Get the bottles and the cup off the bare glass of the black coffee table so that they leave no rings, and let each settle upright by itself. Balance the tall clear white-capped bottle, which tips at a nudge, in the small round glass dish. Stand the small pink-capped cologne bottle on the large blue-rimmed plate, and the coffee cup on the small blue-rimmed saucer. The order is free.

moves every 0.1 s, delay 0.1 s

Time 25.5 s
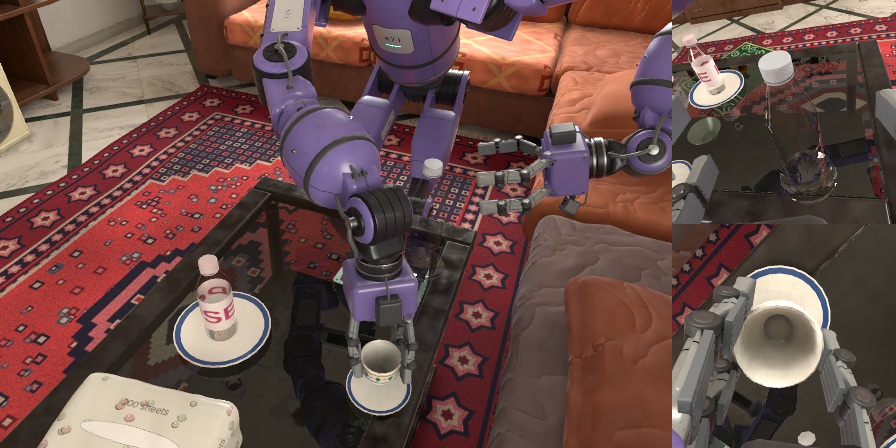C539 R518662371504598480402500481054e480587458 L561617435405526520521500598128e645535467

hold
hold
hold
hold
hold
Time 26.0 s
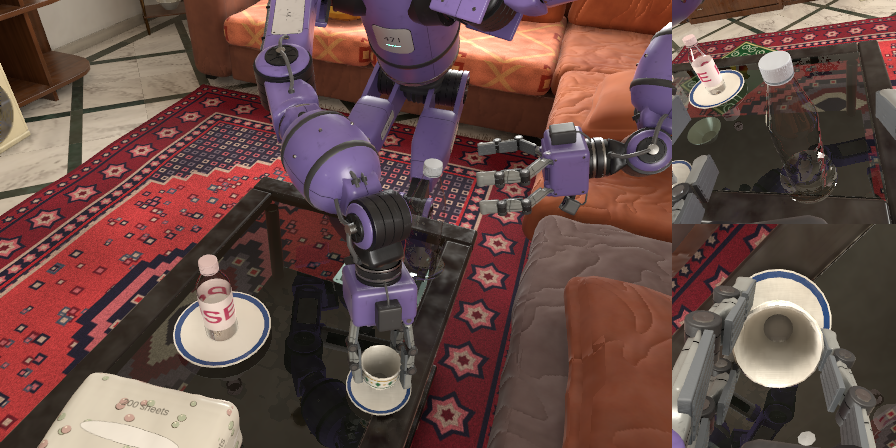C539 R517664371504598480402500481054e480588458 L561617435405526520521500598128e645535467

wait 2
R499506500
R499511500
R500512500
R501509500
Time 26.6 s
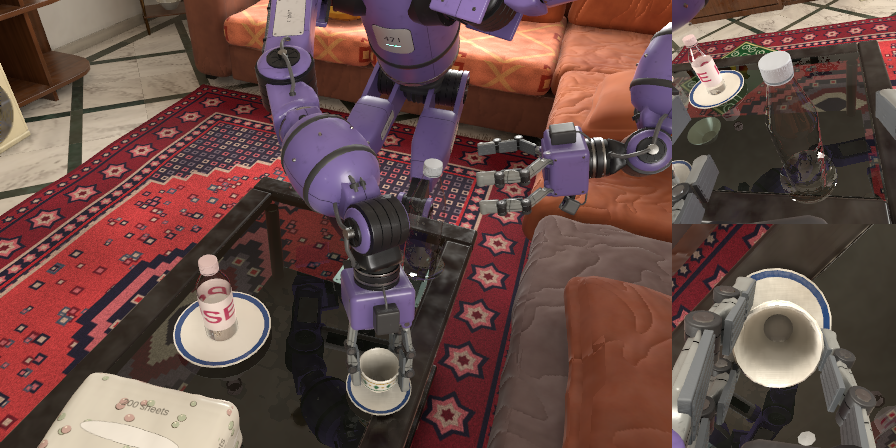C539 R517666370504598480402500481054e481589459 L561617435405526520521500598128e645535467

R501505500
R500501500
hold
hold
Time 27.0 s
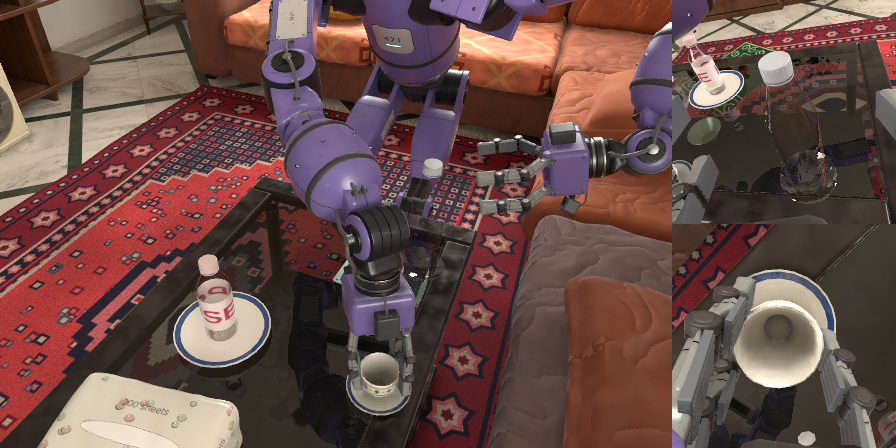C539 R517669371504598479402500481054e482590459 L561617435405526520521500598128e645535467

R500501500500500500540
hold
hold
hold
hold
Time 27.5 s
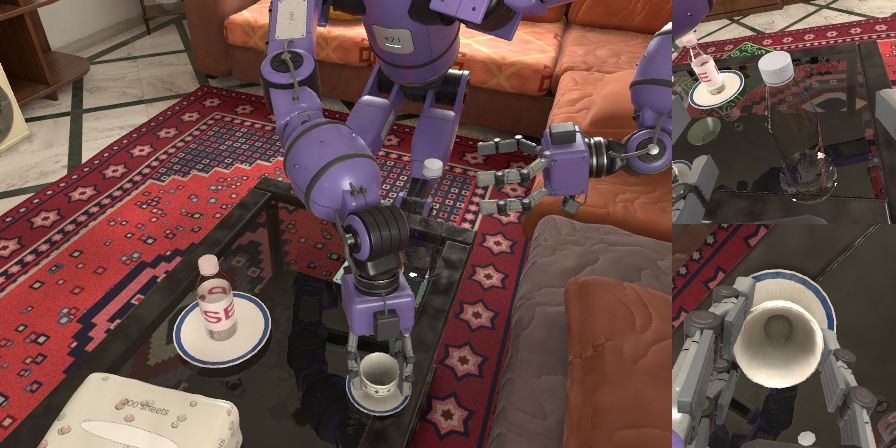C539 R517669371504598479402500481059e482590459 L561617435405526520521500598128e645535467

hold
hold
hold
R500495500
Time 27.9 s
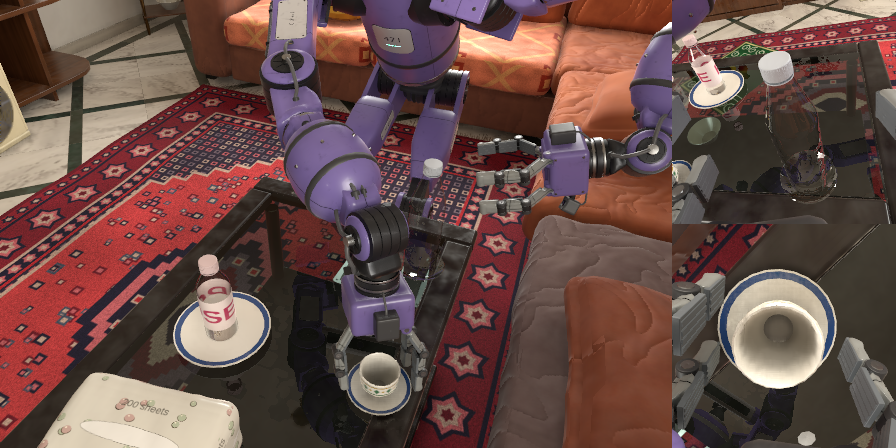C539 R517669371504598479402500481095e482590459 L561617435405526520521500598128e645535467

R499487500
R499477499500500500506
R500470500
R500467500500500500522
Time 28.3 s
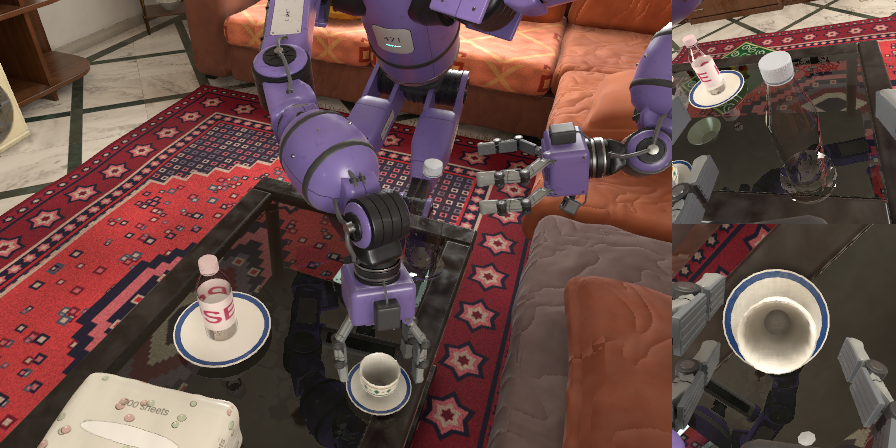C539 R517661370504598479402500481095e479588458 L561617435405525520521500598128e645535467

R500467500e491480497
R500471500501500500531e495481497
R500477500
R500487501
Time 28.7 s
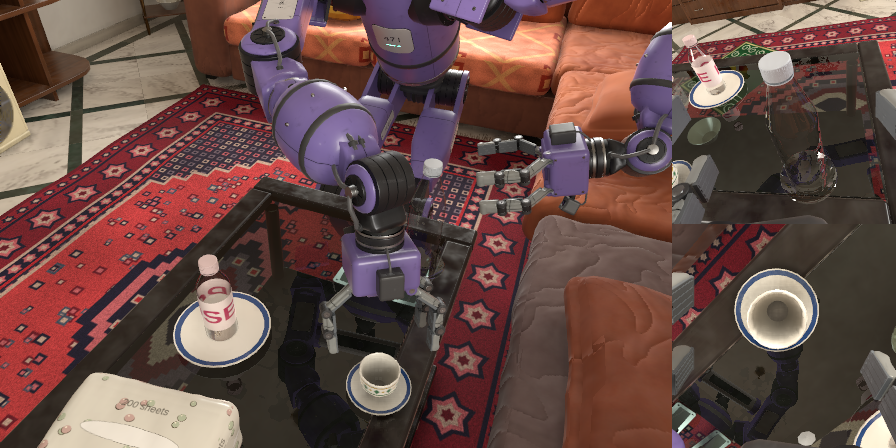C539 R517648370504598479402500481128e475580457 L561617435405526520521500598128e645535467

hold
R500500500
hold
R500500500
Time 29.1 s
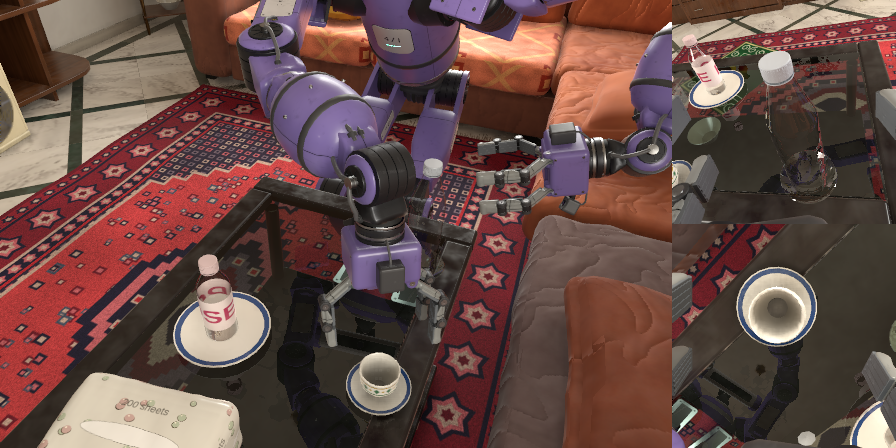C539 R517646370504598480402500481128e475578457 L561617435405526520521500598128e645535467

hold
hold
R501500500
hold
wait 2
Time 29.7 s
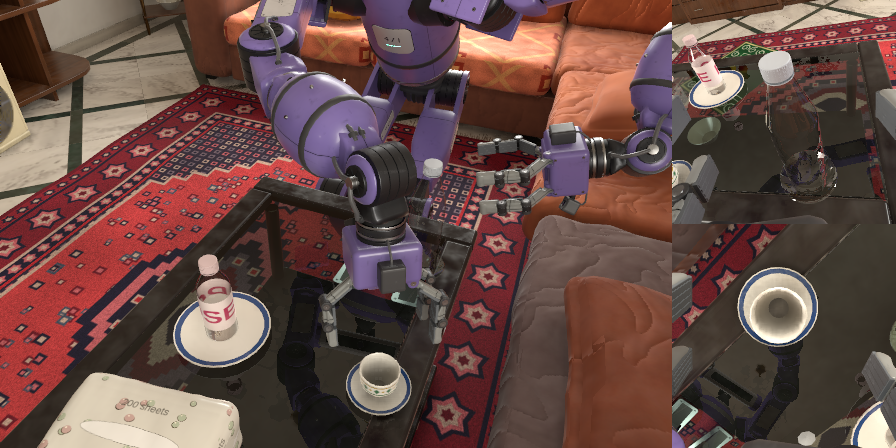C539 R517646370504598480402500481128e475578457 L561617435405526520521500598128e645535467

hold
hold
hold
hold
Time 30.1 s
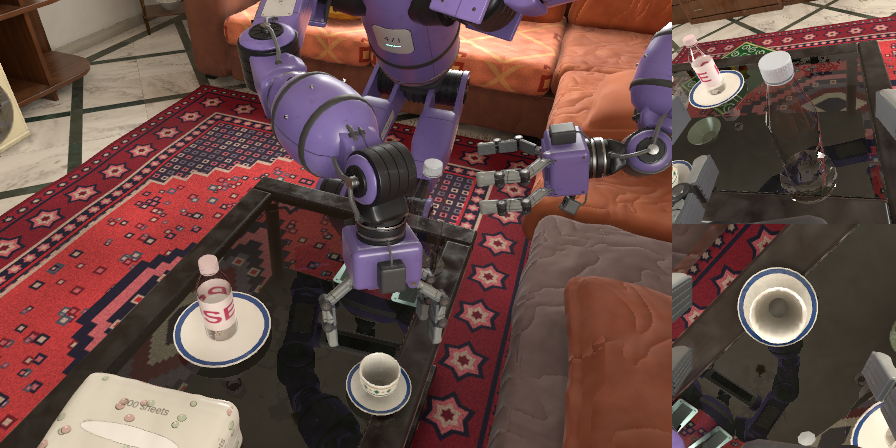C539 R517646370504598480402500481128e475578457 L561617435405526520521500598128e645535467

hold
hold
hold
hold
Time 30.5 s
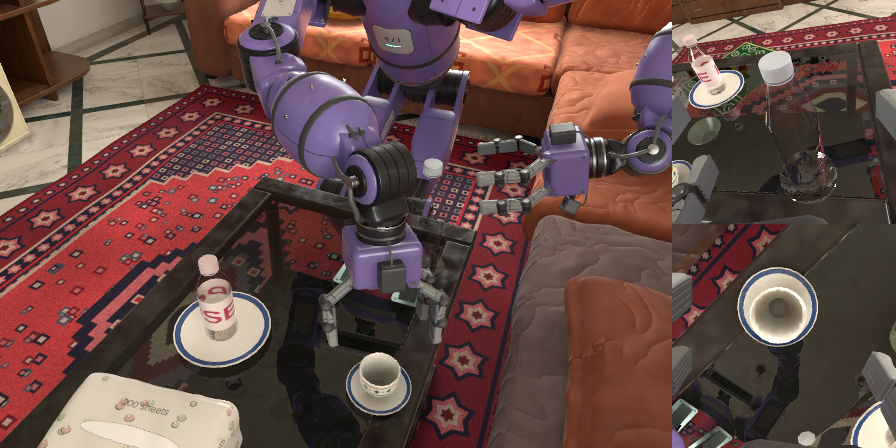C539 R517646370504598480402500481128e475578457 L561617435405526520521500598128e645535467

done
